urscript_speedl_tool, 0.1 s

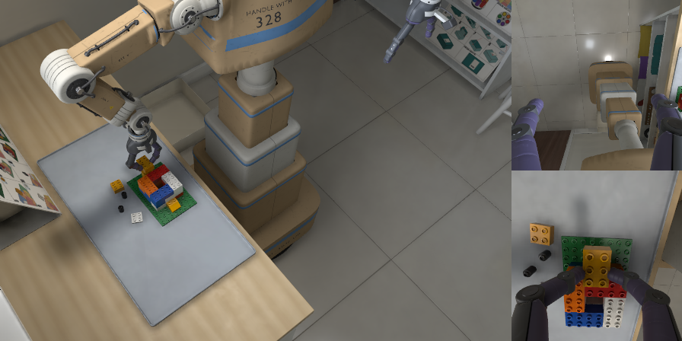R -248 1366 897, 0 100 0, 76 0 65, 25, tips 0 -21 145, 0 20 145. L 428 920 974, 0 100 0, -78 0 -62, 126, tips 0 75 146, 0 -74 147. Base. Camera 1458, 5 84 54, 100 -6 0

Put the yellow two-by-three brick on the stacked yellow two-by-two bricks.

speedl(in_tool([-0.013, -0.004, 0.043, 0.00, 0.00, 0.00]), a=5) # right
rq_move(235) # right
set_thumb([0.000, 0.000, 0.000]) # right
set_index([0.000, 0.000, 0.000]) # right
speedl(in_tool([0.000, 0.000, 0.000, 0.00, 0.00, 0.00]), a=5) # left
rq_move(0) # left
set_thumb([0.000, 0.000, 0.000]) # left
set_index([0.000, 0.000, 0.000]) # left
set_base([0.000, 0.000, 0.00])
